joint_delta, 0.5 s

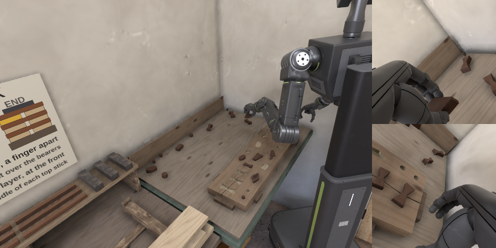R joints -26 11 -38 132 -13 -65 7, 268 -9 155, 4 2 -100, 86 50 4, 50, tips 13 8 104, 20 70 105, 5 71 106, -9 34 56, -18 33 50. L joints -25 13 -1 123 -23 -49 46, 411 287 162, 35 10 -93, -84 -40 -36, 18, tips 13 -22 104, 19 -51 105, 5 -54 105, -8 -36 47, -18 -35 43. Torso joints 905. Base. Camera -843 743 837, 88 -3 -47, -10 -99 -11

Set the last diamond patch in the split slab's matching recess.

R500500500501500500500500t500500500i500500500m500500500r500500500l500500500 L439498452559579316456485t500487497i499505499m500508497r500500500l500500500 B500500500
